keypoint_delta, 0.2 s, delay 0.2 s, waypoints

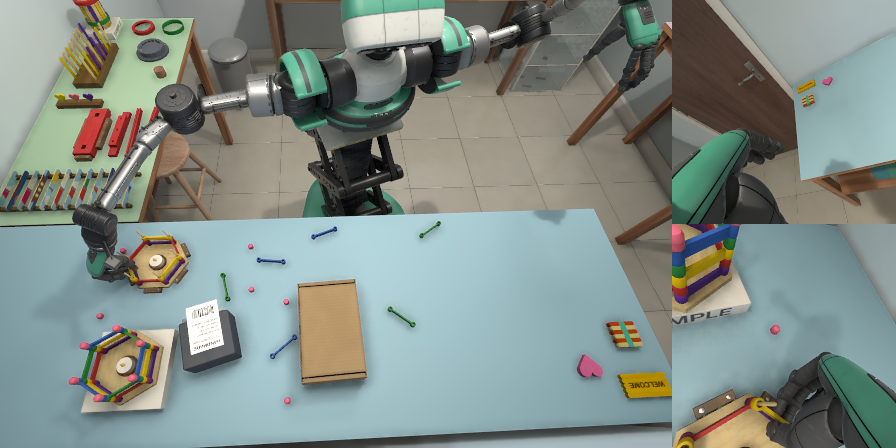R -547 860 325, 21 96 16, -79 27 -55, 3, tips 16 31 125, 21 49 119, 5 49 121, -12 54 120, -28 68 110. L 646 512 701, 0 100 -1, -37 1 93, 96, tips 15 12 123, 21 -106 124, 4 -106 125, -13 -107 122, -28 -104 102. Base. Camera 912, 1 88 48, 100 -1 0

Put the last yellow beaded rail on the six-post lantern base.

R503490502503499502496502497t500497500i500501500m500501500r500501500l500501500 L501500499498499503499501503 B500499500
